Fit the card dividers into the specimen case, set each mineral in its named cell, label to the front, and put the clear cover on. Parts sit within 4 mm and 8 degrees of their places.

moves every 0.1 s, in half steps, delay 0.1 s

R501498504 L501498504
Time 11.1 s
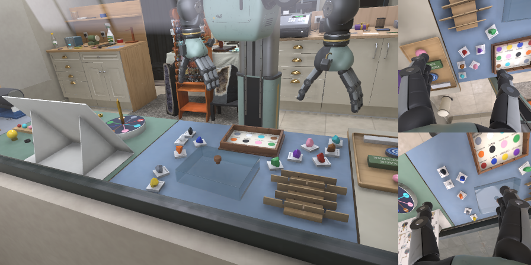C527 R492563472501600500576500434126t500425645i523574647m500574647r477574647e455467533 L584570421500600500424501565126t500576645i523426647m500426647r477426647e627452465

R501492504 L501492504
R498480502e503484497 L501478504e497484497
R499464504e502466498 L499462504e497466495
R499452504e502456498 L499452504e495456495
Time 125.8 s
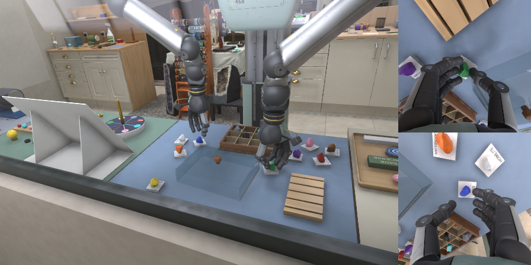C527 R491612473501600500460500592032t500474645i523524646m500524646r477524646e436496494 L547619419500600500411500454017t500516644i523488645m500482647r477490645e603498416

R496504499e500506502 L502482500
Re502504500 L502478502
L500480502
L500486502
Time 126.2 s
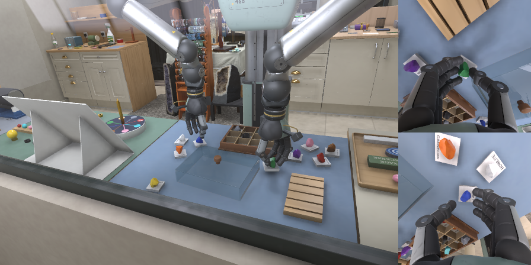C527 R490613473500600500458500591032t500474645i523524646m500524646r477524646e435496496 L547615419500600500411500455017t500516644i523488645m500482647r477490645e604496415

R500500502
hold
hold
R500498502500498500500
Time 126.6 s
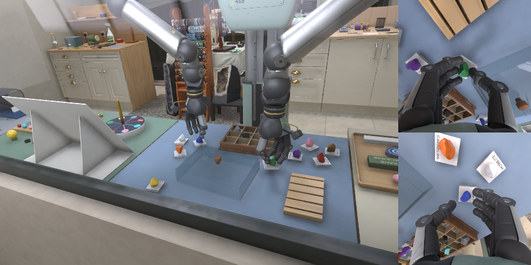C527 R490613473500600500458500591032t500474645i523524646m500524646r477524646e435496496 L547614419500600500411500454017t500516644i523488645m500482647r477490645e604495415

hold
hold
L504490507i500501500m500509497
L505484513
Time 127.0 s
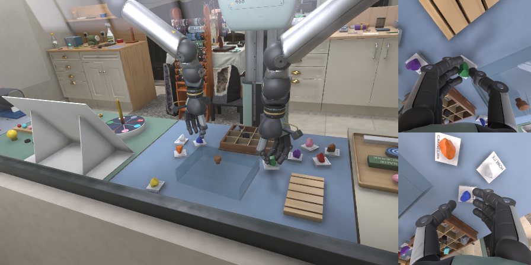C527 R490613473501600500457500590032t500474645i523524646m500524646r477524646e435496496 L547614419500600500411500454017t500516644i523488645m500482647r477490645e604495415

L509480531500506500500
L513478550502512498500
L518480574501520496500
L522484595501528496500e482490500
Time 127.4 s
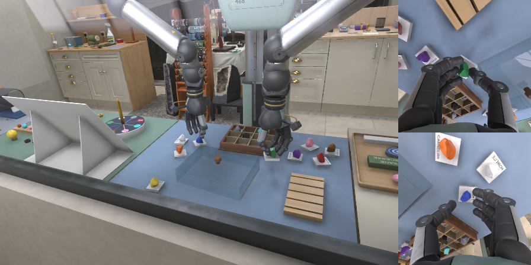C527 R490613473501600500457500591032t500474645i523524646m500524646r477524646e435496496 L549610427501600500408501460017t500516644i523489645m500482647r477490645e605493415

L526492605501532494500
L527498607501532494500
L522502595501528494500
L521504577501520496500
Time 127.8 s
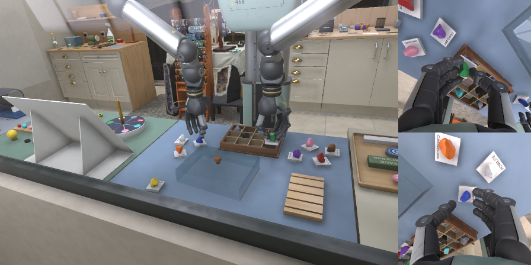C527 R490613473501600500457500591032t500474645i523524646m500524646r477524646e435496496 L554609450505600500402505483017t500516644i523489645m500482647r477490645e600493415

R502500502 L515506552500512498500
L509506531500506498500
L503502516
hold
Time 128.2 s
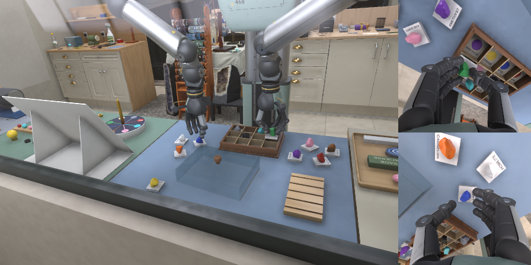C527 R490613473501600500457500591032t500474645i523524646m500524646r477524646e435496496 L556610460507600499401507491017t500516644i523489645m500482647r477490645e593497417

hold
hold
L502500500
L502504500
L502508500500500498500
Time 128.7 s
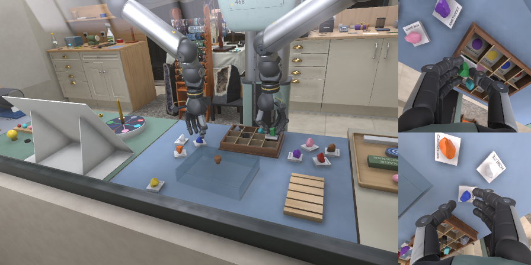C527 R490613473501600500457500591032t500474645i523524646m500524646r477524646e435496496 L556611460507600499401507491017t500516644i523489645m500482647r477490645e593497417

L500512500
L500514502500500498500
L500516502
L500516502
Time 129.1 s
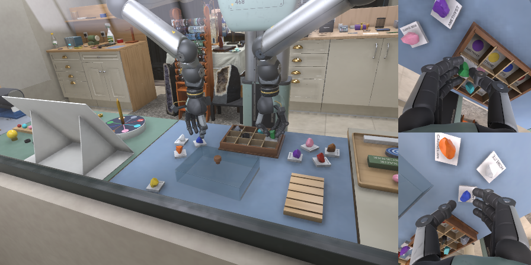C527 R490613473501600500457500591032t500474645i523524646m500524646r477524646e435496496 L556614459509600499401509491017t500516644i523489645m500482647r477490645e592499417

L502516502
L502512502
L502508502m500510496r500501500
hold
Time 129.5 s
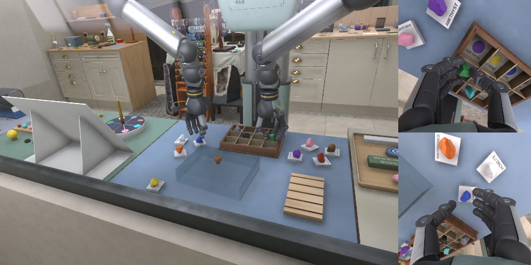C527 R490613473501600500457500591032t500474645i523524646m500524646r477524646e435496496 L556617459509600499401509491017t500516644i523489645m500482647r477490645e592501418

hold
R500506502 Lt500496499m500508498
R501512504500502500500 Lt500499499m500502499
R503520505 Lt500501500m500499500r500499500
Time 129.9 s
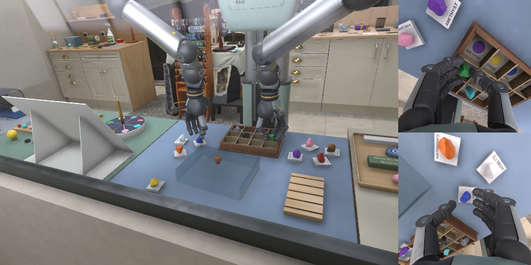C527 R490614473500600500458500591032t500474645i523524646m500524646r477524646e435497496 L556617459509600499401509491017t500517644i523490645m500482647r477490645e592502418

R503526503 Li500499500
R500522502 Lt500501500i500498500m500499500r500498500
R500514502t500501500i500499500m500498500r500499500 Lt500501500r500498500
Rt500505500i500495500m500495500r500495500 L502492502t500503500i500496501m500498500r500496501
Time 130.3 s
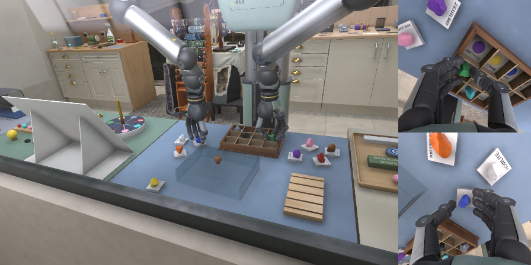C527 R490619474501600501458500591032t500474645i523524646m500524646r477524646e436500496 L556617459509600499401509491020t500518644i523489645m500480647r477490644e592502418

Rt500508500i500492500m500492500r500492500 L504484499t500502500m500499500
Rt500510500m500495500 L512474489500496502500t500505500i500494501m500496500r500494501
Rt500504500i500495500m500495500r500495500 L526472476500488502500t500506500i500491501m500495500r500491501
Rt500501500i500498500m500499500r500498500 L544476458501480504500i500492501m500497500r500491501e587480488
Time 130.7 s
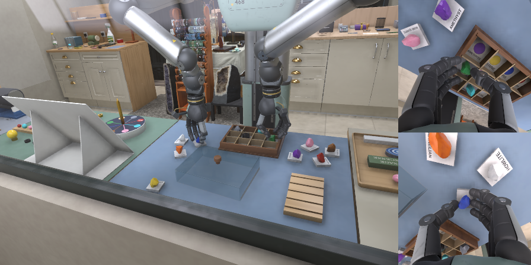C527 R490619473501600500458500591021t500481645i523517647m500519647r477517647e436501496 L558613458508600500401508488026t500521644i523484646m500478647r477485645e594499417

Rt500502499m500496499 L560482438499474506500i500494501e627488491
Rt500506498i500498499m500495498r500498499 L574490425500470508500e648486501
Rt500508497i500497499m500494498r500497499 L579498422500468508500i500498500r500498500e655500518
L576502425497472507500e637502528
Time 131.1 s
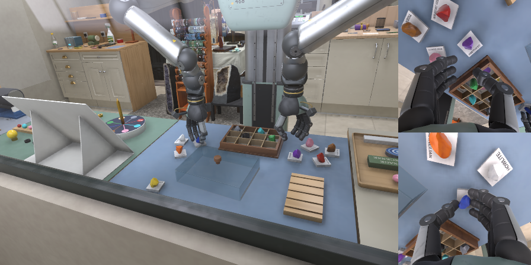C527 R490619473501600500458500591020t500481645i523515646m500519647r477515646e436501496 L572610444503600501405504468032t500525645i523477647m500475647r477477646e619495416

Rt500508497i500498499m500492498r500498499 L569504432497478505500
L554506446498486502500
Rt500506498 L540508459498492500500
R498496502i500499500m500491497r500499500 L525506472498496500500
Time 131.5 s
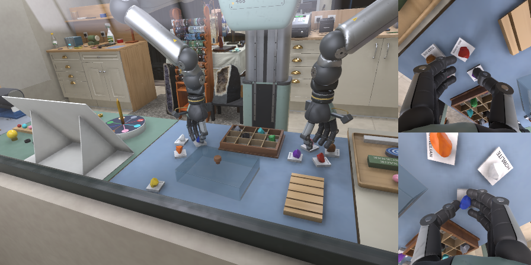C527 R490619473500600500458500591019t500483644i523513645m500520647r477513645e436501496 L586612430500600500411500455032t500525644i523476646m500475647r477476646e643495422

R498490502 L513502485
R500482502 L505500497
R500478502
R500480502 L500498502
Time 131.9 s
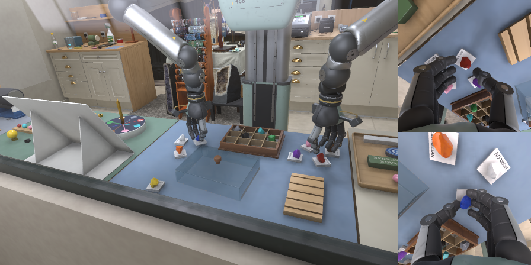C527 R490616473501600500458500591018t500484644i523512645m500519647r477512645e436499496 L588613427500600500411500454032t500525644i523476646m500475647r477476646e647495423

R499486504
R498492502
hold
hold
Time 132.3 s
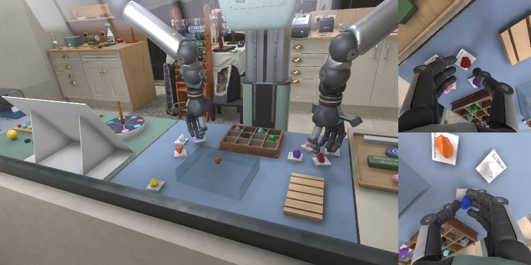C527 R490614473501600500458500591018t500484644i523512645m500519647r477512645e435498496 L588613427500600500411500454032t500525644i523476646m500475647r477476646e647495423

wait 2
Rt500505499m500490497
L499498504
hold
L498498502
hold
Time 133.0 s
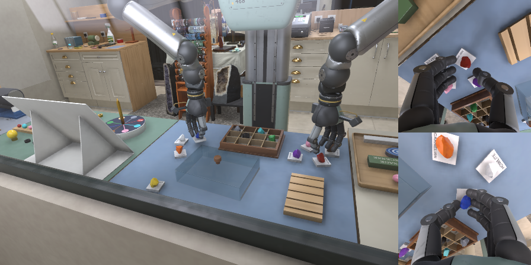C527 R490614473501600500458500591018t500484644i523512645m500519647r477512645e435498496 L588613427500600500411500454032t500525644i523476646m500475647r477476646e647495423

hold
R506496501
R516490497500502500500
R529484492500504502500
R546482484500510502500
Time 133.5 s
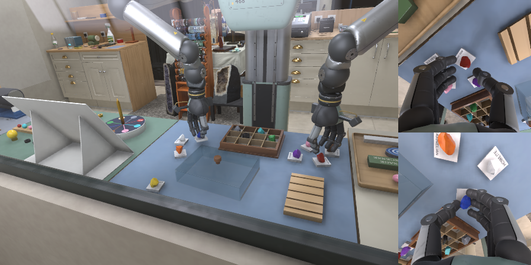C527 R492613473500600500459500591018t500484644i523512645m500519647r477512645e436498495 L588612427500600500411500454032t500525644i523476646m500475647r477476646e647495423

R565484478504522501500
R580486473508536500500e561510442
R593490466510550500500e575518439
R599496465512560499500e577526447
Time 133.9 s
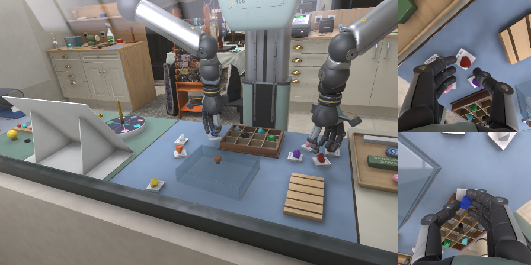C527 R507610467500600505479495598018t500484644i523512645m500519647r477512645e446499485 L588613427500600500411500454032t500525644i523476646m500475647r477476646e647495423

R591498468512558497500
R576498474509550496500i500499500m500489496r500499500
R554498482507536496500
R531500491503522497500
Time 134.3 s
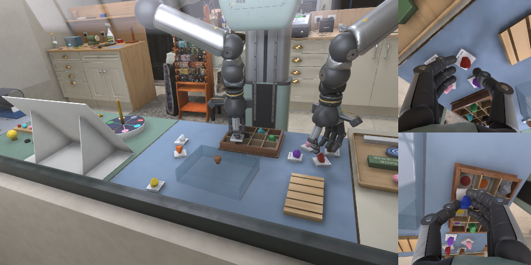C527 R526610460506599513519486597018t500484644i523511645m500519647r477511645e461505476 L588613427500600500411500454032t500525644i523476646m500475647r477476646e647495423

R516498497502510498500
hold
hold
hold
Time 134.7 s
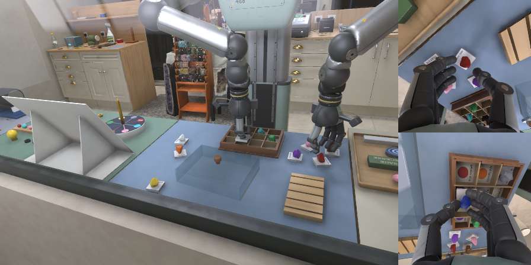C527 R529609459508599514525484596018t500484644i523511645m500519647r477511645e464507475 L588613427500600500411500454032t500525644i523476646m500475647r477476646e647495423

hold
R498500500
R496500501
hold
hold
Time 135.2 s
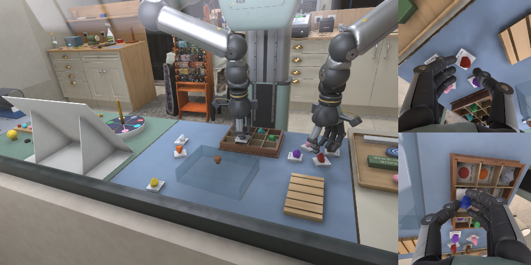C527 R529610459508599514525484596018t500484644i523511645m500519647r477511645e463507475 L588613427500600500411500454032t500525644i523476646m500475647r477476646e647495423

hold
R498500502
R500502502
R501508504500500498500
R501510504
R499512504498500498500
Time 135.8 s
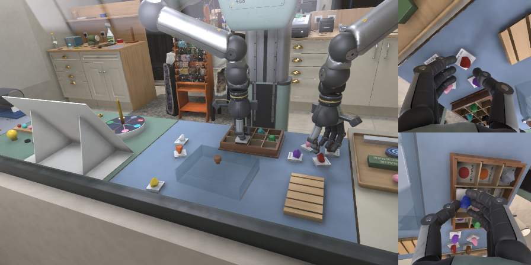C527 R529611459508599514525484596018t500484644i523511645m500519647r477511645e463507475 L588613427500600500411500454032t500525644i523476646m500475647r477476646e647495423

R499512504496500501500
R499514506490500502500
R502514508486500503500
R502510508488500503500
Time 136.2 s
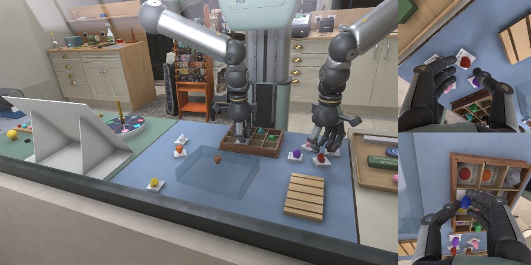C527 R529614460508599510525488596018t500484644i523511645m500519647r477511645e463509476 L588613427500600500411500454032t500525644i523476646m500475647r477476646e647495423

R501506506492500502500
hold
hold
hold
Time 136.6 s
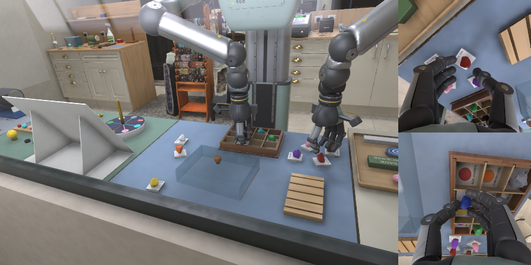C527 R530616460506600504525494597017t500484644i523511645m500519647r477511645e463510476 L588613427500600500411500454032t500525644i523476646m500475647r477476646e647495423

Rt500503499m500494498 L498506502
Rt500499500m500499500 L498514500
Ri500501500m500501500r500501500 L498524498
L498528498
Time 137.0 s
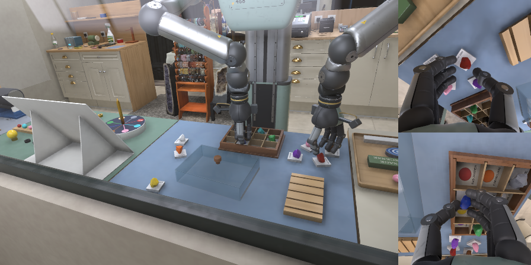C527 R530616460506600505525494597018t500484644i523511645m500520647r477511645e463510476 L588614427500600500411500454032t500525644i523476646m500475647r477476646e646496423

Rt500498500i500502500m500501499r500502500 L500524500e501524504
R498498502t500497500i500502500m500501500r500502500 L498516500t500499500i500501500m500503499r500501500e508524507
R498492502t500494500i500504500m500503500r500504500 Lt500496500i500505500m500506499r500504500e503514503
R494484501498504500500t500496501i500502500m500501500r500502500 Lt500492500i500508500m500509499r500508500
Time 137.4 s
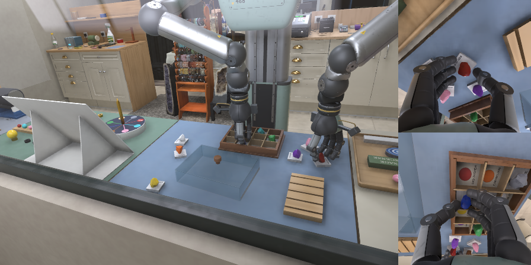C527 R530616460506600505525494597020t500483644i523512645m500521647r477512645e463510476 L588620426500600500411500454032t500525644i523476646m500476647r477476646e646500424

R478480503498512500500t500494501i500505501m500504500r500505501 Lt500491500i500506500m500505500r500509500
R460478502500520502500t500494501i500509501m500505500r500509501 Lt500496500i500505500m500504500r500504500
R435482502500532502500i500509501m500504500r500509501 Lt500502500i500504500m500499500r500504500
R416486501498544502500i500507501m500501500r500507501 Lt500498499i500501500m500503499r500499500
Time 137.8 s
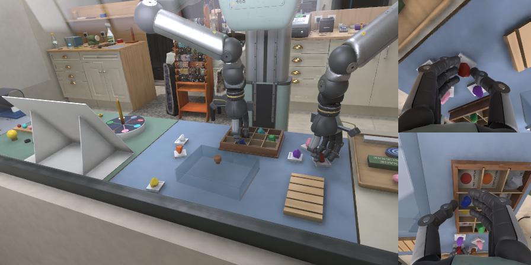C527 R525612460506600503533495594030t500477645i523518646m500524647r477518646e458508478 L588620426500600500411500454022t500520645i523483646m500480647r477484646e646501424

R402492500497552503500t500498500e431484550 Lt500494498i500501499m500505498r500501499
R394498500497556505500 Lt500491497i500502499m500506498r500502499
R392500501499558504500i500501500r500501500
R392500501501556504500 Lm500507499
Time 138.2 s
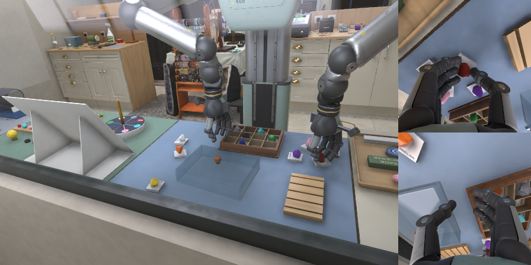C527 R504610459504600500566497575034t500474645i523524647m500526647r477524647e443505489 L588620426500600500411500454021t500519644i523486646m500480647r477485646e646501424

R394500500501554504500 L500494502m500508498
R402502500499548504500 L500488502r500501500
R418506501501536504500 L500482502i500501500
R437508501501524504500 L500478502
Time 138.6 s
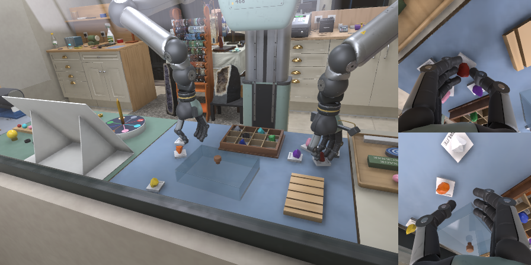C527 R481611459501600499590499543034t500474645i523525647m500526647r477525647e432504502 L588619426500600500411500454020t500518644i523487646m500480647r477487645e646500424

R459506501500514502500 L500480502
R480504500 L500486502
L502492502
R498500502
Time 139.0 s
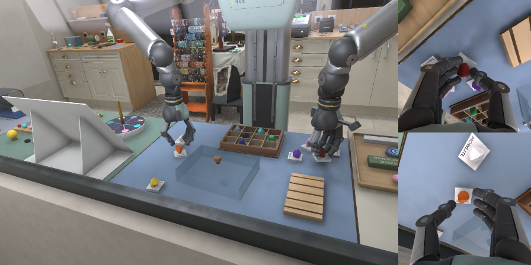C527 R471612458500600500595500531034t500474645i523525647m500526647r477525647e429504506 L588615426500600500411500454020t500518644i523488645m500480647r477487645e648498424

L500498502
hold
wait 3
R502498502
hold
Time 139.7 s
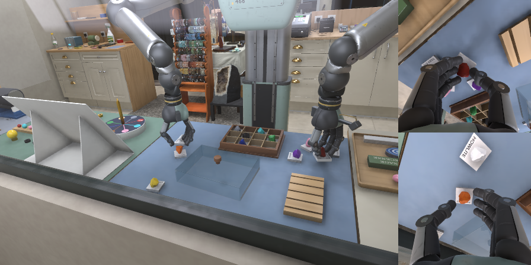C527 R471613458500600500595500532034t500474645i523525647m500526647r477525647e429504506 L588615426500600500411500454020t500518644i523488645m500480647r477487645e648498424

Lt500494499m500510497
hold
hold
L500492502
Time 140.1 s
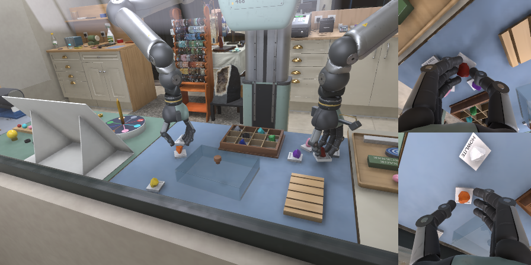C527 R471612458500600500595500532034t500474645i523525647m500526647r477525647e429504506 L588615426500600500411500454020t500518645i523488645m500480647r477487645e648498424

L498482502
L495472505500498500500
L488464509500494500500
L471466518500484500500t500493498i500501500m500511497r500501500
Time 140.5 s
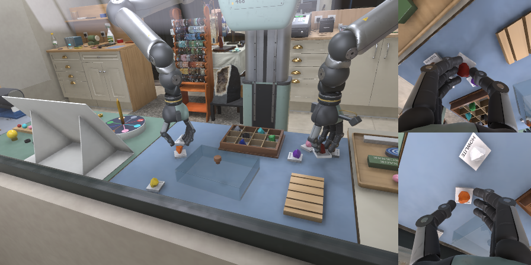C527 R471612458500600500595500532034t500474645i523525647m500526647r477525647e429504506 L587611427500600500412500453020t500518645i523488645m500480647r477487645e648497424

L451472529502476500500
L431482539502466498500e426506471
L416492547502458498500e405514469
L410498550502456498500e398522475
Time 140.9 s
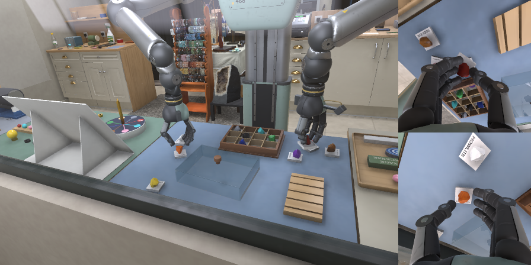C527 R472612458500600500595500532034t500474645i523525647m500526647r477525647e429504506 L575606433500600500424500435020t500518645i523488645m500480647r477488645e639496420

L409498552502454498500e396524481
L409498554502452500500e396522490
R502498502 L409498552502452500500e399524497
L411498552504452499500
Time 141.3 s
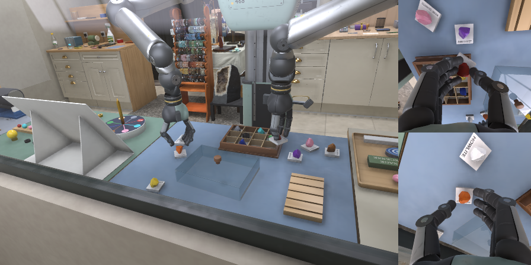C527 R471612458500600500595500532034t500474645i523525647m500526647r477525647e429504506 L554606444501600501451502413020t500518645i523488645m500480647r477488645e617501416

L411498552502454500500
L409498552502454500500e393504515
L412500549502454500500e398500520
L415502545502456500500e413510525
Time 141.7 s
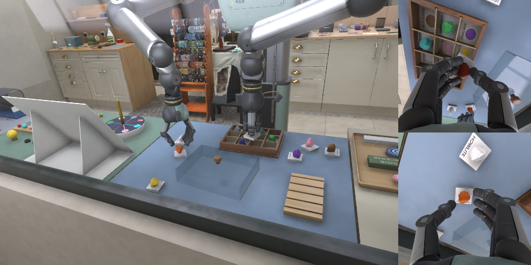C527 R471613458500600500595500532034t500474645i523525647m500526647r477525647e429504506 L534606455500600503483503401020t500518645i523488645m500480647r477488645e595505418

Re503494493 L429506542502462500500
L447512532500470502500
L465516520500480502500
L486516511
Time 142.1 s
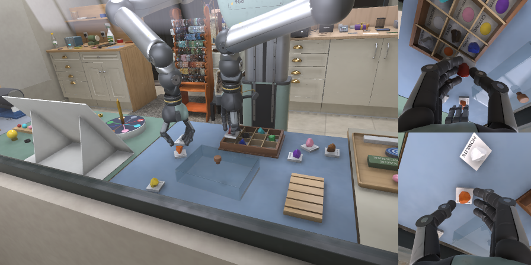C527 R471613458500600500595500532034t500474645i523525647m500526647r477525647e429503506 L520608462500600504509504401020t500518645i523488645m500480647r477488645e578509424

L497510505500498500500
L502506502
hold
hold
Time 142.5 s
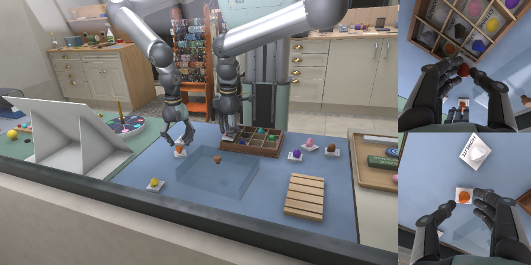C527 R471613458500600500595500532034t500474645i523525647m500526647r477525647e430503506 L518611463500600504512504401020t500518645i523488645m500480647r477488645e576511426

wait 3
L504498499
L506498499
hold
hold
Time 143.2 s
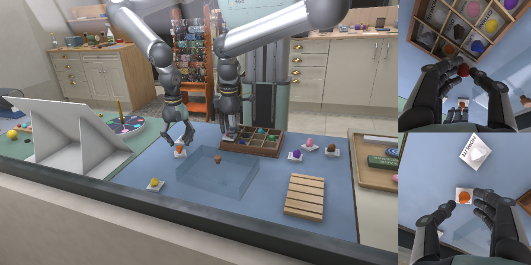C527 R471613458500600500595500532034t500474645i523525647m500526647r477525647e429503506 L519611463500600504512504401020t500518645i523488645m500480647r477488645e577511425

hold
L500500502
L501504504498500500500
L503508503496500499500
L503510503
L500512502498500498500
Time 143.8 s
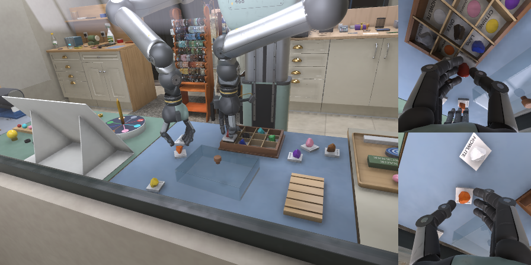C527 R471613458500600500595500532034t500474645i523525647m500526647r477525647e429503506 L519612463500600502512502401020t500518645i523488645m500480647r477488645e576512426

L500514502496500501500
L502514502496500501500
L503514503496500499500
L503510503496500499500
